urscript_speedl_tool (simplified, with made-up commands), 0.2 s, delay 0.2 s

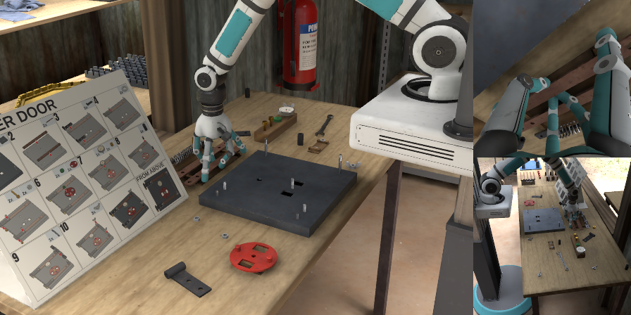R -80 685 1363, 0 100 0, -85 0 53, 21, tips 0 -19 146, 99 -32 140, 8 16 145, -9 16 146, -99 -32 140. Base. Camera 704, -1 44 90, 100 3 0

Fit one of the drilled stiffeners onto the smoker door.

speedl(in_tool([0.003, 0.003, -0.125, 0.00, 0.00, 0.00]), a=5)
rq_move(246)
set_thumb([0.000, 0.000, 0.000])
set_index([-0.012, 0.004, 0.002])
set_middle([0.007, -0.002, 0.005])
set_ring([-0.006, -0.003, 0.000])
set_little([0.013, 0.006, 0.007])
set_base([0.000, 0.000, 0.00])
